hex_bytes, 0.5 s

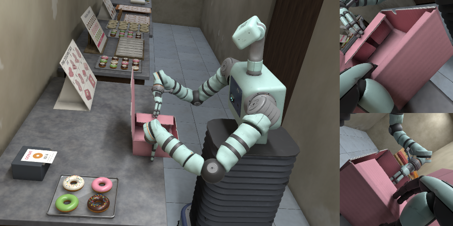R 26 793 1462, -13 95 -29, 6 -29 -96, 48, tips 12 10 104, 17 71 106, 3 70 106. L 28 862 1217, 0 100 -3, 5 -3 -100, 81, tips 13 11 103, 18 -89 104, 3 -92 103. Base. Camera 1676, 6 47 88, 99 -13 0

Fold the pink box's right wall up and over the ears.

7E481184A8A67F57D26A08008008007FF7FF7FD8027F27FE8058057FE8008008000008008008008008008008087E8804800800800
